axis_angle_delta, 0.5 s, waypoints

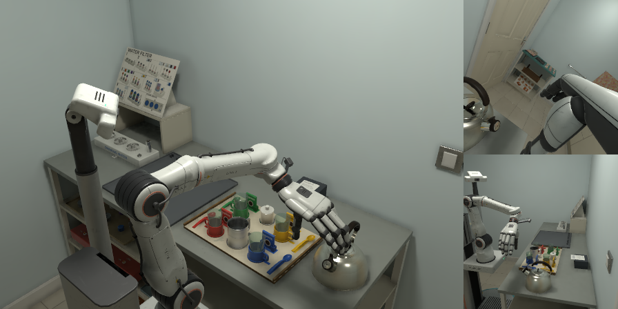R 432 -223 260, 2 -25 -97, 10 -96 25, 136, tips 21 -15 175, 29 142 179, 6 149 178, -18 150 172, -40 147 146. Base. Camera -511 -709 1113, 66 58 -48, 66 -75 -1

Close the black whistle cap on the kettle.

done
